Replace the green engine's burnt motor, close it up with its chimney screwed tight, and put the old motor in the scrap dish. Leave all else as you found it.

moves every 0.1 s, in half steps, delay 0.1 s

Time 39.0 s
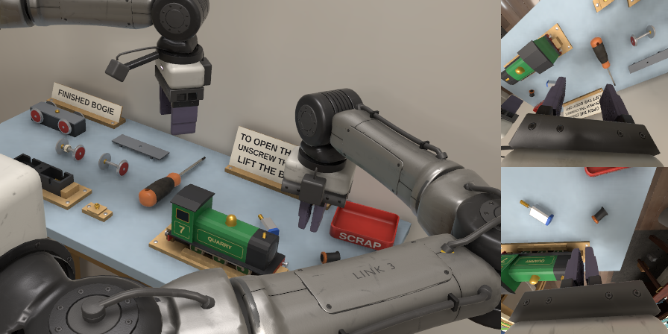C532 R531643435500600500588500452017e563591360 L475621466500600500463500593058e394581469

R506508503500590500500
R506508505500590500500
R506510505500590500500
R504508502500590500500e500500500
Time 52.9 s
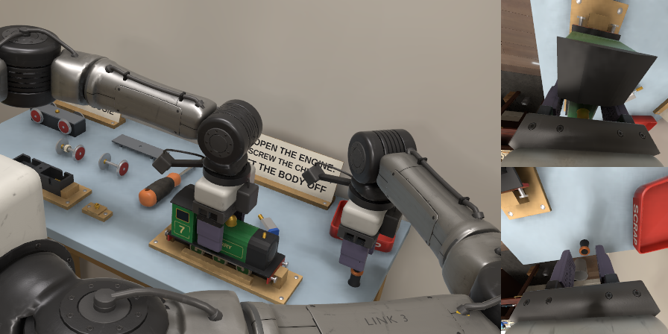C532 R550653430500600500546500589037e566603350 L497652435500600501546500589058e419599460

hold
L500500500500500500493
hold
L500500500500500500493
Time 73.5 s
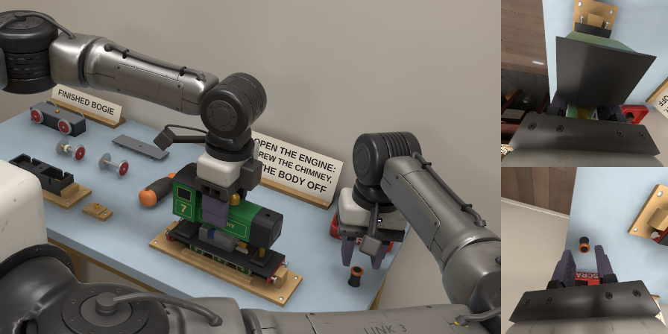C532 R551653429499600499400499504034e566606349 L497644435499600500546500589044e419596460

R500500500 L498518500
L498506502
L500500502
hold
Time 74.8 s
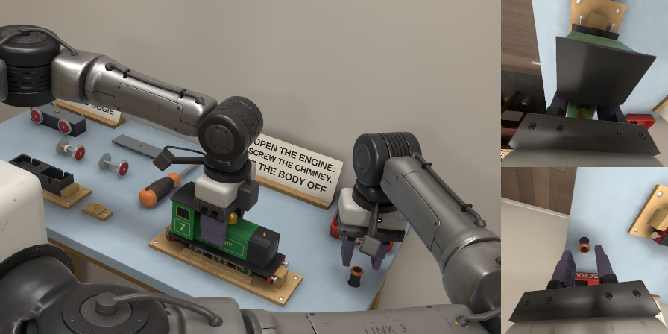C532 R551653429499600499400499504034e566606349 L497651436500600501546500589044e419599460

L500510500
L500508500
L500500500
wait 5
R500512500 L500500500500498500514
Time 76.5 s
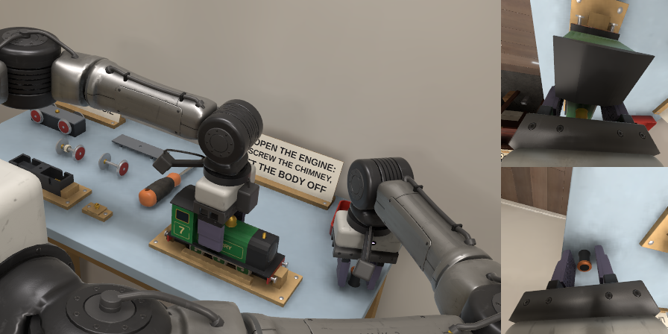C532 R551664429499600499400499504034e566610349 L497652436500600500545500589058e419599460

hold
R500500500500500500466
hold
hold
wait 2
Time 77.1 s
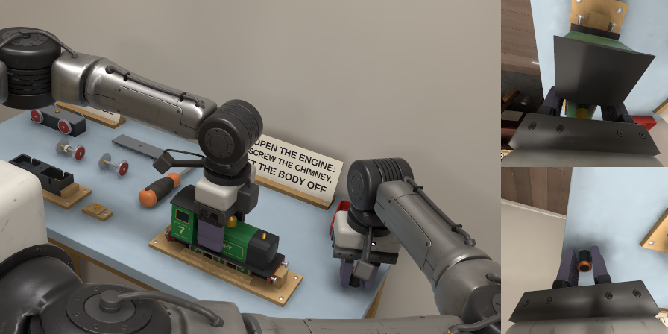C532 R551664429499600499400499504020e566611349 L497652435500600500545500589058e419599460

hold
R500498500 L500498500
R500484500 L500482500
R498470500500496500500 L500464500
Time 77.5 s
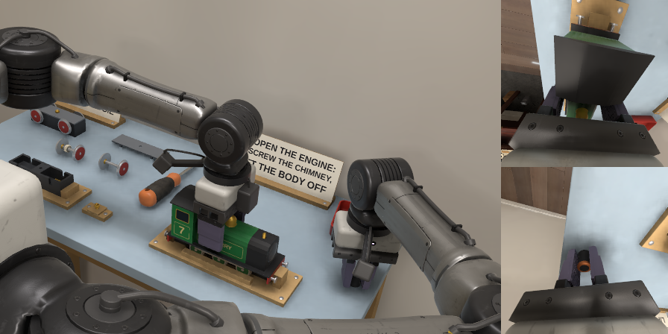C532 R551662429499600499400499504019e566610349 L497650435500600500545500589058e419599460

R490462501500474500500 L500446500
R478458500500446500500 L498438502
R462456498500426500500 L489442507
R452458499500418500500e499478514 L477452512
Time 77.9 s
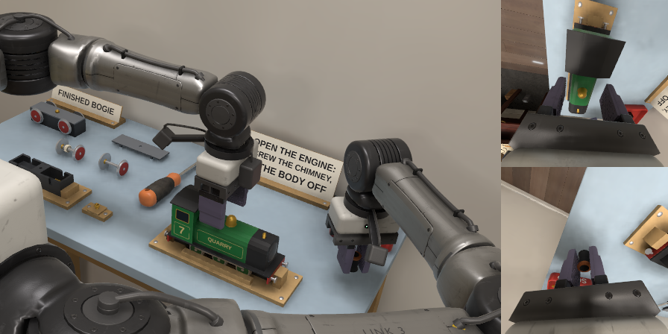C532 R546654428500600499405499469019e566607350 L496638436500600500545500589058e418592460

R444460498500414500500e499476514 L449460525
R442462498500414500500e496482518 L426466538
R440464498498414500500e496484518 L413474545
R440464498498414500500e493484523 L411478545
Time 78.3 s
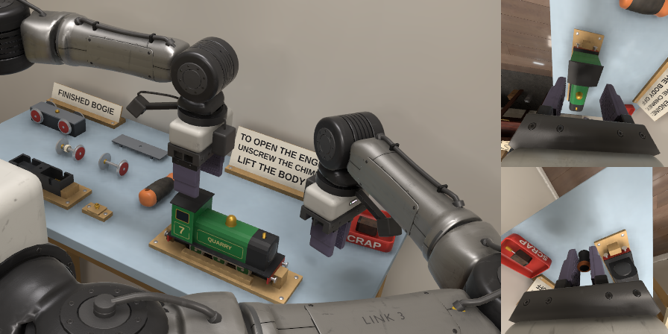C532 R534645428501600499444500417019e565602353 L481630443500600501545499589058e403588466

R440468498500412500500e491484527 L409482547
R440468500500412502500 L408482549
R438472497500414502500 L408484549e404492514
R440474498500418500500 L409484547e403486508
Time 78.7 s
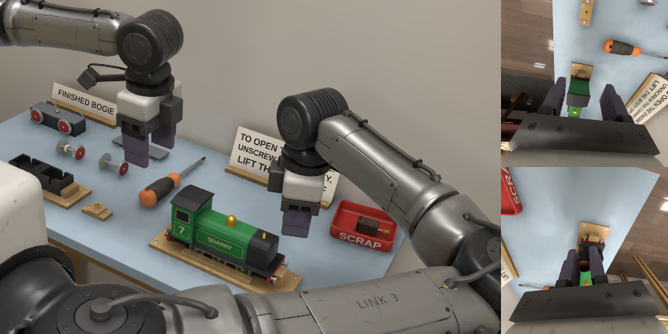C532 R520638428500600499506499400019e563599359 L462626454500600501545500589058e382587471

R454488497500434500500 L411484545
R468500499500454500500 L417486541
R484502498500476500500 L434488533
R496502500500492500500 L457492522
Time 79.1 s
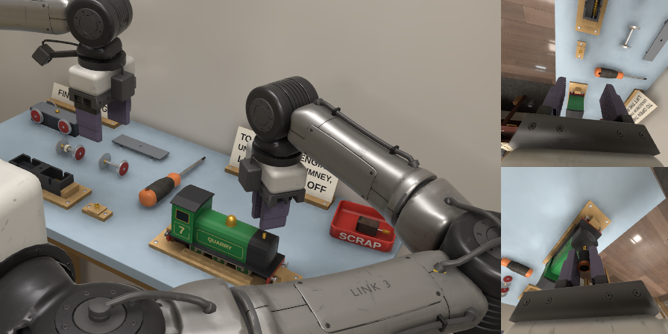C532 R513637427501600500542500409019e562599363 L444623462500600500545500589058e363586471

R502500500 L481496512
hold
L500500500
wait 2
R500504500
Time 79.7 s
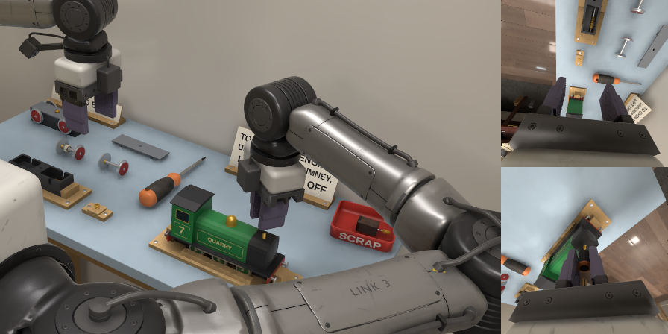C532 R513637427501600500542499409019e562599363 L441623464500600500545500589058e361586471

R498508500
R498510500
R500510500
R500510500
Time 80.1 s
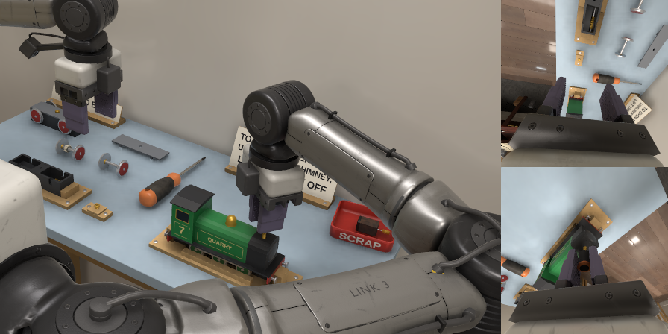C532 R513639427501600500542499409019e562600363 L441623464500600500545500589058e361586471

R500510500
R500508500
R500508500
R500510500
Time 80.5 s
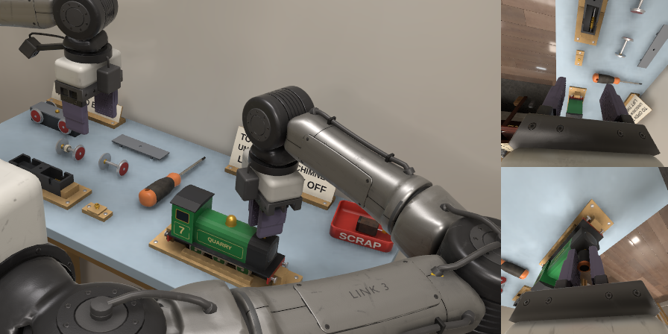C532 R513641427501600500542500409019e562601363 L441623464500600500545500589058e361586471

R500510500
R500510500
R500508500
R500500500
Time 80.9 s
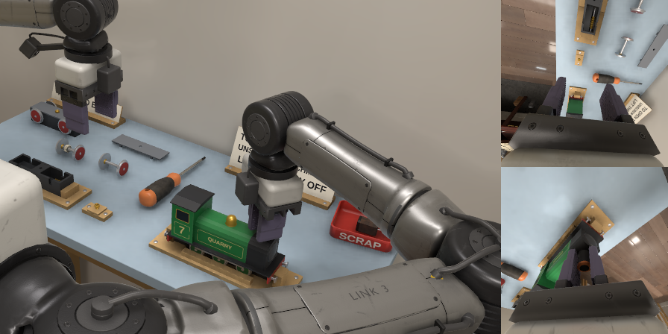C532 R513642427501600500542500409019e562602363 L441623464500600500545500589058e361586471

hold
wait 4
R500500500500544500500
R500500500500590500500
R500500500500606500500
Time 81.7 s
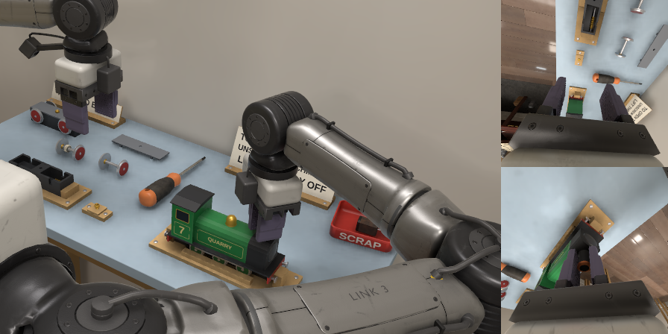C532 R513642427501600500521500402019e562602363 L441623464500600500545500589058e361586471

R500500500500606502500
R500500500500608502500e500498500
R500500500498608500500
R500500500498606500500
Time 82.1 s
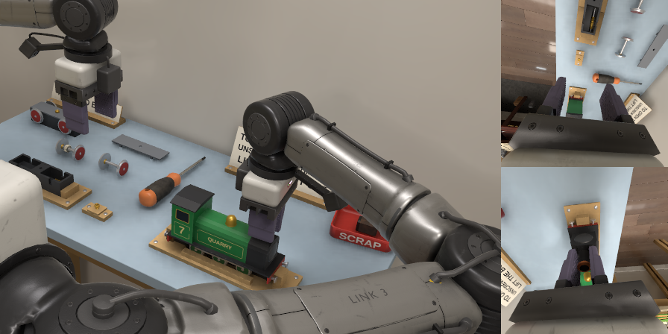C532 R513642427500600499444500417019e562603363 L441623464500600500545500589058e361586471

R500500500500608502500
R500500500500608502500
R500500500500608500500e502498496
R500500500500608500500
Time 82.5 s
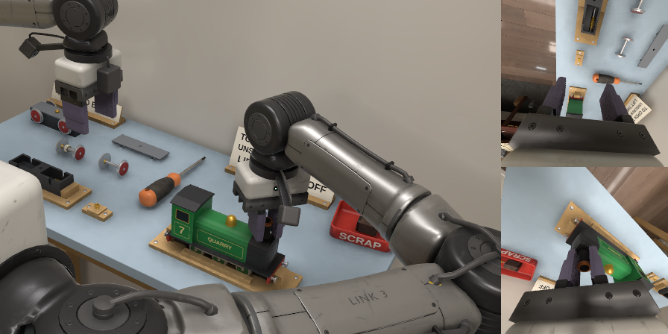C532 R513642427500600499401499483019e562603363 L441623464500600500545500589058e361586471

R500500500500608502500
R500500500500606502500
R500500500500606500500
R500500500500608500500e500498500
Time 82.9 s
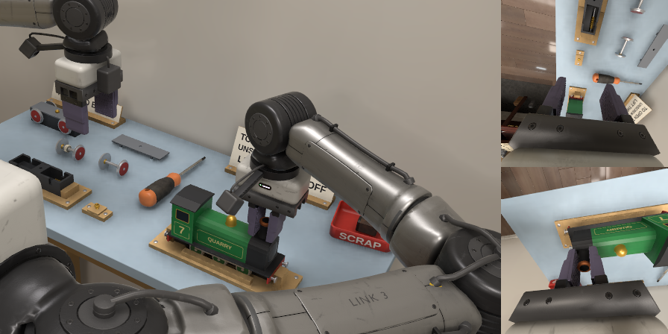C532 R513642427499600500420499560019e562605362 L441623464500600500545500589058e361586471

R500500500500608502500
R500500500500608500500
R500500500500608500500
R500500500500608500500
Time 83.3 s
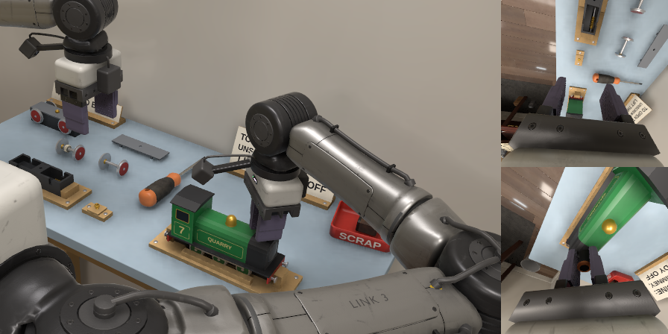C532 R513642427499600501488499599019e562605362 L441623464500600500545500589058e361586471

R500500500500600500500
R500500500500562500500e500496500
hold
R500500500500504500500
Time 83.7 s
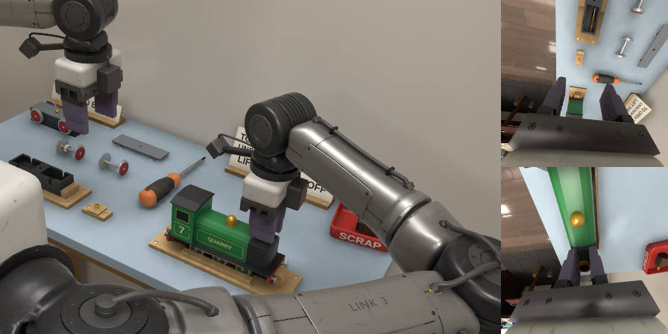C532 R513642427500600501545499589019e562605362 L441623464500600500545500589058e361586471

hold
hold
R500500500500500500510
R500500500500500500509
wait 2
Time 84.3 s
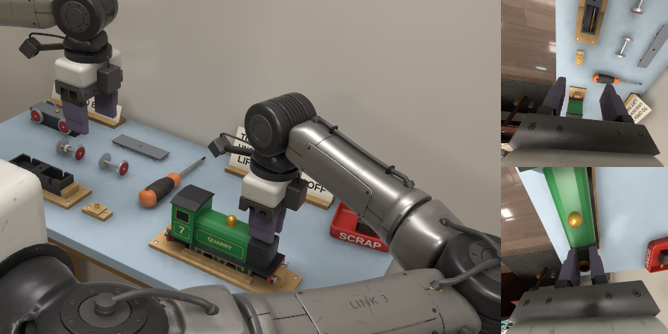C532 R513642427500600501545499589020e562605362 L441623464500600500545500589058e361586471

hold
hold
R500500500500492500500
R500500500500452500500
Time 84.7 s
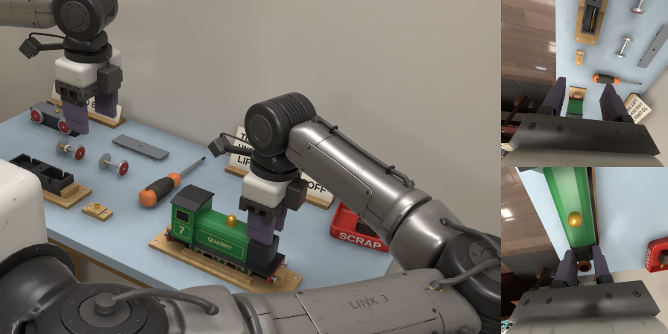C532 R513642427500600501545499589028e562605362 L441623464500600500545500589058e361586471

R500500500500410500500
R500500500500392500500
R500500500500388500500
R498500500500386500500e500492502
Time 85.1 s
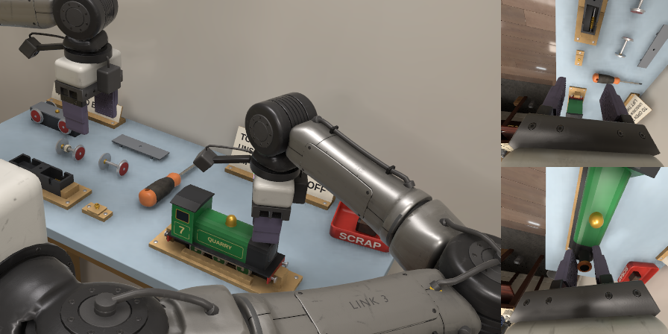C532 R513642427499600501481499598028e562605362 L441623464500600500545500589058e361586471

R498500500500386500500
R500500500500386500500
R500500500500386500500
R500500502500386500500
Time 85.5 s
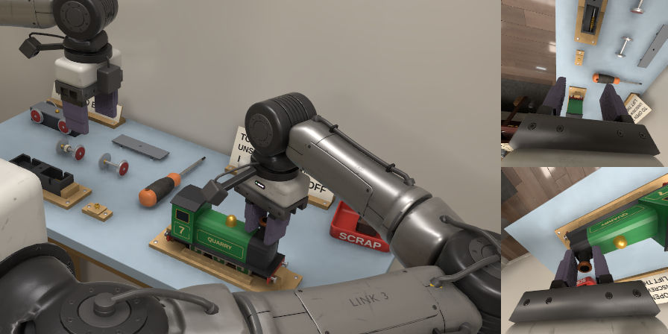C532 R513642427499600500413499550028e562604362 L441623464500600500545500589058e361586471

R500500502500388500500e500494502
R500500500500388500500
R502500500500386500500
R500500500500386500500
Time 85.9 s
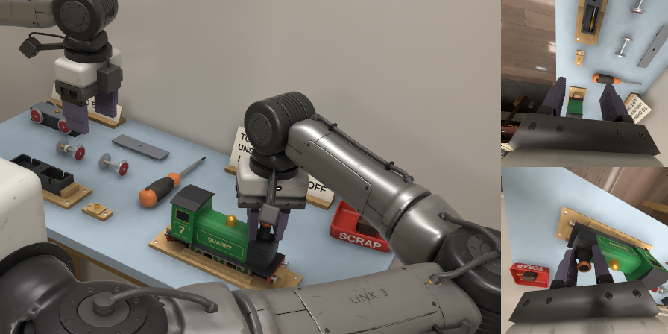C532 R513642427499600499405499468028e562604363 L441623464500600500545500589058e361586471

R500500500500386500500e500492502
R500500500500386500500
R502500500500388500500
R500500500502388500500
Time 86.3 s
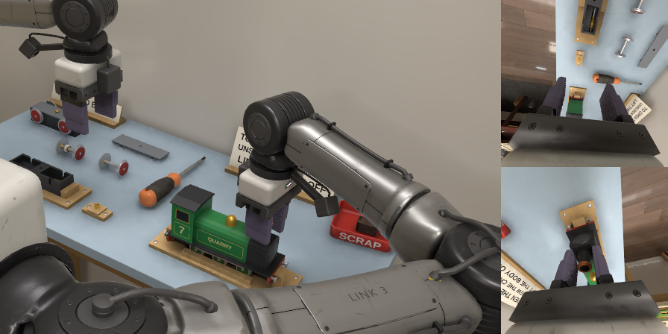C532 R513642427500600499462499407028e562603363 L441623464500600500545500589058e361586471

R500500500502386500500e500494500
R500500500500386500500
R500498500500388500500
R500500500500388500500
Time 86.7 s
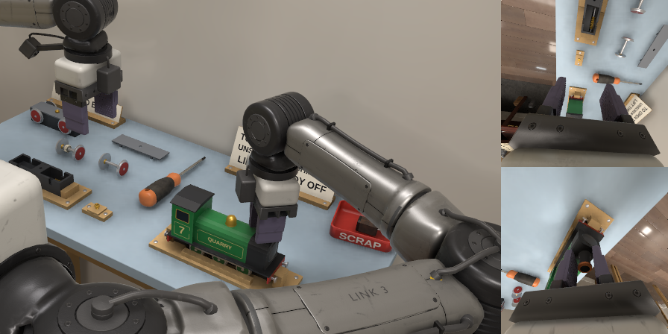C532 R513642427501600500544499410028e562602363 L441623464500600500545500589058e361586471

R500500500500386500500e500496500
R500500500500386500500
R500500500500386500500
R500502500500386500500e500494500
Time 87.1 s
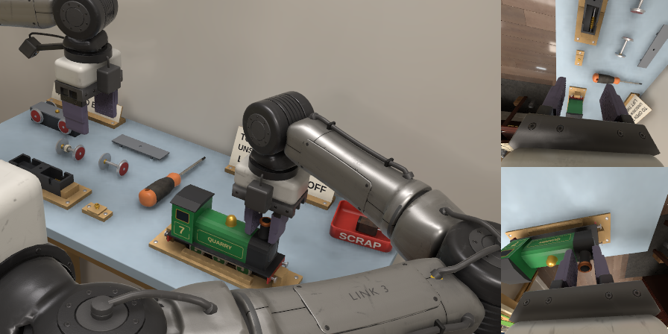C532 R513642427501600500597499474028e562602362 L441623464500600500545500589058e361586471

R500500500500394500500
R500498500500434500500
hold
hold
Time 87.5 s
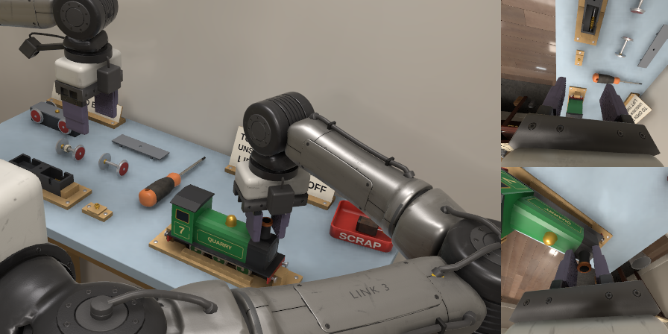C532 R513642427501600500594499535028e562601362 L441623464500600500545500589058e361586471

hold
R500500500500500500473
hold
hold
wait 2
